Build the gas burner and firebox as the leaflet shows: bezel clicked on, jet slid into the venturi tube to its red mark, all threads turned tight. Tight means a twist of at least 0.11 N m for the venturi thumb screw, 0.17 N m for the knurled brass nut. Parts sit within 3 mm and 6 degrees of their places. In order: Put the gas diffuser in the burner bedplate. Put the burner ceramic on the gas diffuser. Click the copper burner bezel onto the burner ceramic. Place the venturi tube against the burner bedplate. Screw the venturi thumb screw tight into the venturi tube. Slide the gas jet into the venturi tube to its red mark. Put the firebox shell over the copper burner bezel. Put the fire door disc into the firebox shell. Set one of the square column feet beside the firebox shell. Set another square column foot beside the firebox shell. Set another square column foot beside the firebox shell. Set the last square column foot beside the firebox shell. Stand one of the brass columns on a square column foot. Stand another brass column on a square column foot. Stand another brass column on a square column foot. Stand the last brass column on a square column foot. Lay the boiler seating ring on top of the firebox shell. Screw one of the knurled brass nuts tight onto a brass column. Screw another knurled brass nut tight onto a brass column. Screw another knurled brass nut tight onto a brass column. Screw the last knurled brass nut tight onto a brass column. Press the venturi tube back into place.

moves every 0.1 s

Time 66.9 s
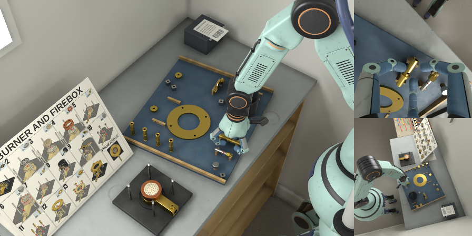C551 R544799464500600500453500412033t500476632i521512633m478512632e577657455

Rt500499500i496498500m504498500
Rt500497500i496498500m504498500
Ri496498500m504498500
Ri496498500m504498500
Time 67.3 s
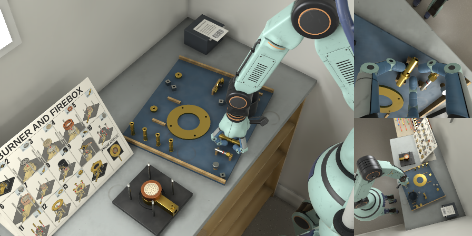C551 R544799464500600500453500412028t500474633i516510633m483510632e577657455

Ri496497500m504498500
Ri496497500m504497500
Ri495497500m504497500
Ri495497500m504497500
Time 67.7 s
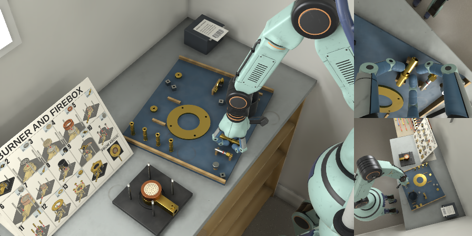C551 R544799464500600500453500412021t500473633i512508633m488507633e577657455

Ri495497499m504498500
Ri495496499m504498500
Ri496496499m505498500
Ri496496500m504497500
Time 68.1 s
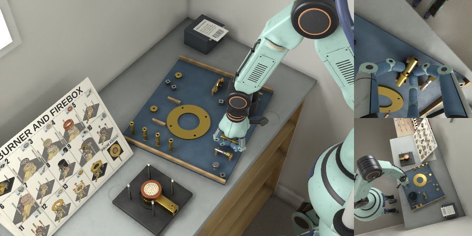C551 R544799464500600500453500412014t500473633i506505633m492505633e577657455

Rt500494501i497497500m505497500
Rt500495501i499498499m502498498
Rt500501498i495495495m507496494
Rt500508496i490493491m511494490
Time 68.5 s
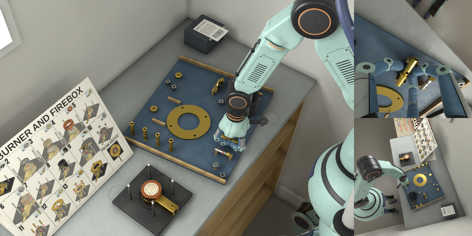C551 R543799464500600500453500412012t500471632i505503632m493503632e577657454

Rt500510495i488492489m513493488
Rt500498501i499500501m502500501
Rt500492504i499501500m502501500
Rt500497502i494498496m507498496
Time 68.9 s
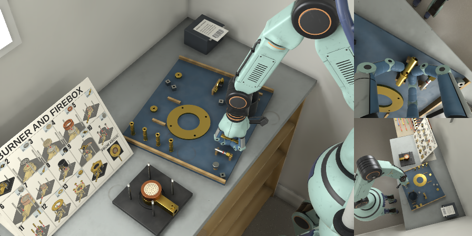C551 R543799464500600500453500412013t500471633i505503632m493502633e577657454

Rt500505498i489494491m512495490
R501501500t500508496i487493489m514493488
Rm513494489
Rt500503499
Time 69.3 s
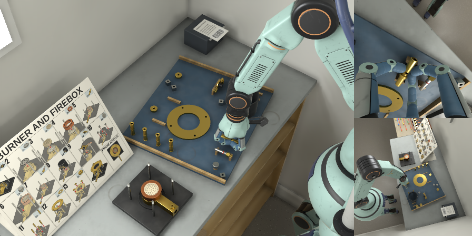C551 R543799464500600500453500412008t500476630i505501631m494501632e577657454

hold
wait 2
R500501500
hold
hold
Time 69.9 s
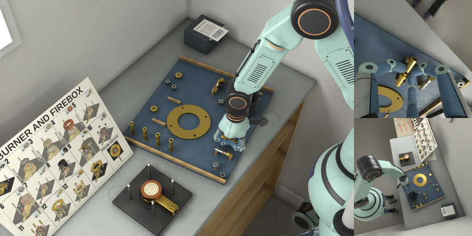C551 R543799464500600500453500412008t500476631i505501631m494501631e577657454

R501500501
hold
R501501501i488495490
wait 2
R500500500
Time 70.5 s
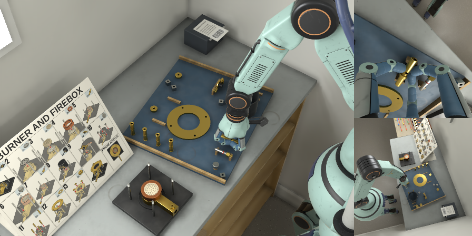C551 R543799464500600500453500412008t500476631i505501631m494501631e577657454

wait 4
R500500500
hold
Ri489495490
Ri490496491m511496491
